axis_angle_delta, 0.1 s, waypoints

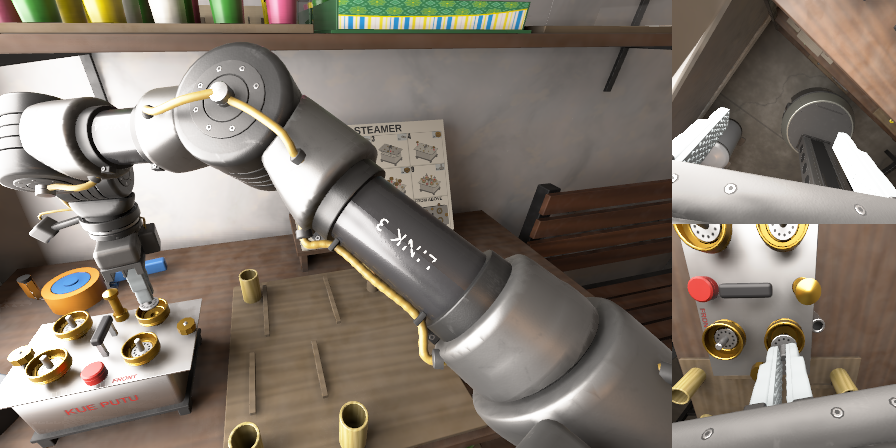R 609 -2 180, 0 0 -100, 99 -14 0, 7. L 361 396 281, 0 0 -100, 10 -99 0, 110. Base. Head -34 32. Camera 124 -50 542, 70 -48 -52, -56 -83 0

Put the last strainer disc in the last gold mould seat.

right position: 0.0 -0.2 -0.2; rotation: 0.45 0.22 -0.86 0.3; gripper: 0.0
left position: 0.0 0.0 0.0; rotation: 0.20 -0.19 -0.96 0.6
base: 0.0 0.0 0.0
head: 0.5 0.2
